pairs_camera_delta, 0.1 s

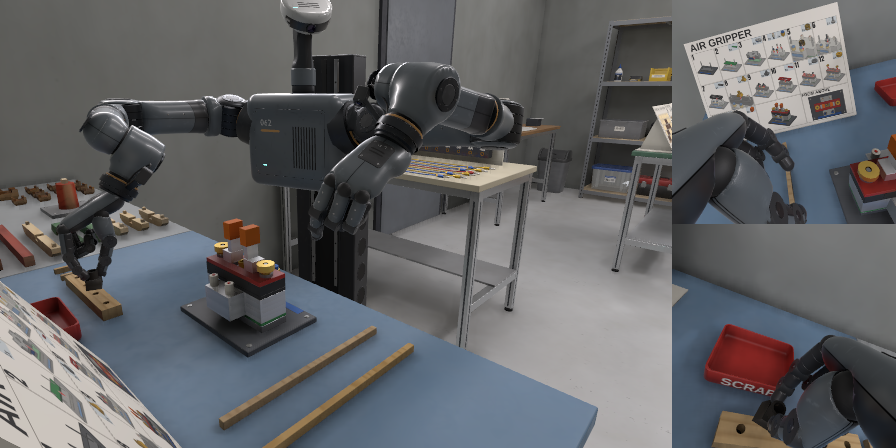R -421 79 740, 8 99 14, -89 14 -44, 1, tips 16 34 123, 25 59 124, 6 45 64, -14 42 57. L -3 5 591, -30 82 50, 52 -30 80, 20, tips 17 -21 124, 26 -71 125, 6 -44 75, -13 -40 67. Base. Camera 375, 0 -95 -30

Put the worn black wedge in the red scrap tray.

R: position x=-27 y=+12 z=-46 rotation rx=-0.5 ry=-0.6 rz=+0.3 grip=-1 thumb thumb_x=+4 thumb_y=+15 thumb_z=-5 index index_x=-1 index_y=-14 index_z=-6 middle middle_x=+0 middle_y=+0 middle_z=+0 ring ring_x=+0 ring_y=+0 ring_z=+0 | L: position x=+0 y=+0 z=+0 rotation rx=+0.1 ry=+0.0 rz=+0.0 grip=-1 thumb thumb_x=+0 thumb_y=+0 thumb_z=+0 index index_x=+0 index_y=+0 index_z=+0 middle middle_x=+0 middle_y=+0 middle_z=+0 ring ring_x=+0 ring_y=+0 ring_z=-1 | base forward=+0 left=+0 turn_left=+0.0
